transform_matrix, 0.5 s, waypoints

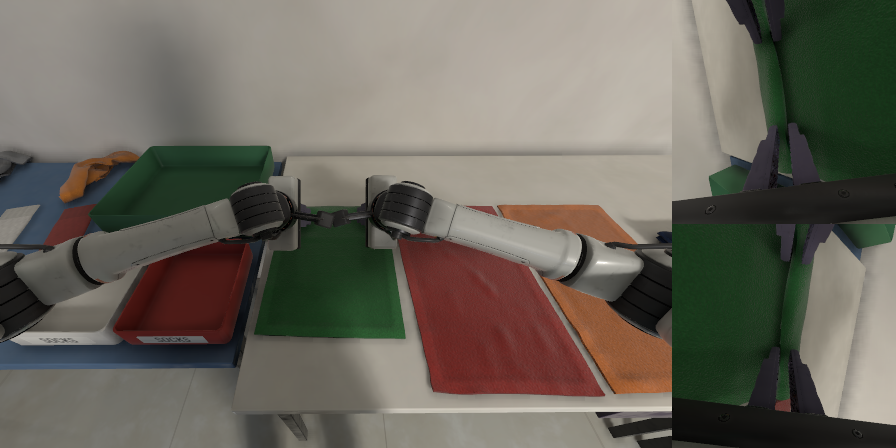R 606 -62 847, 69 13 -71, 72 0 70, 14. L 601 73 848, 68 -14 -72, -72 0 -69, 14. Base. Head 0 46. Camera 151 0 1286, 70 0 -72, 0 -100 0
right matrix: -0.091 0.719 0.689 0.606 0.991 -0.002 0.133 -0.062 0.097 0.696 -0.712 0.847; gripper: 0.014
left matrix: -0.094 -0.723 0.684 0.601 -0.991 0.000 -0.136 0.073 0.099 -0.691 -0.716 0.848; gripper: 0.014
base: 0.000 0.000 0.000
head: 0.001 0.799

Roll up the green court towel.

right matrix: -0.095 0.754 0.650 0.598 0.990 0.000 0.144 -0.062 0.109 0.657 -0.746 0.857
left matrix: -0.090 -0.751 0.654 0.594 -0.991 0.000 -0.137 0.074 0.103 -0.661 -0.744 0.858
head: 0.001 0.798
